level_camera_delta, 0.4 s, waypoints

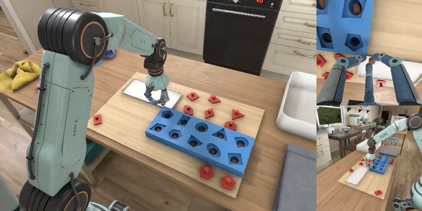R -45 647 661, 3 100 -1, -61 3 79, 18, tips 0 -16 146, 15 8 146, -15 8 146. Base. Camera 1526, -6 71 70, 100 8 0

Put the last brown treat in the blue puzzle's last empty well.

R530512450497458500499t500499500i500500500m501500499 B500500500
